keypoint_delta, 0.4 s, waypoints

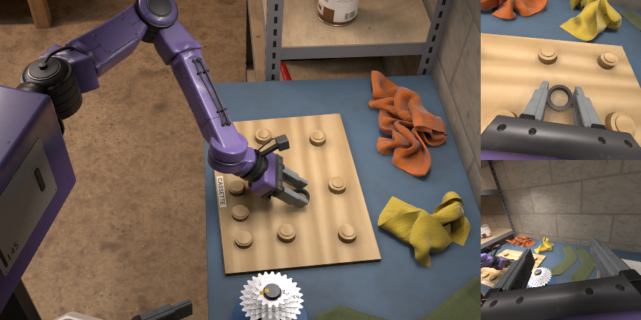R -59 855 401, 89 7 45, 46 -9 -88, 94. L 131 1177 898, 77 64 -3, -5 0 -100, 42. Base. Camera 1210, 0 76 65, 100 0 0

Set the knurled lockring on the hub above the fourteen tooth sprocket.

R500500500 L499469498498499503501499483 B500500500
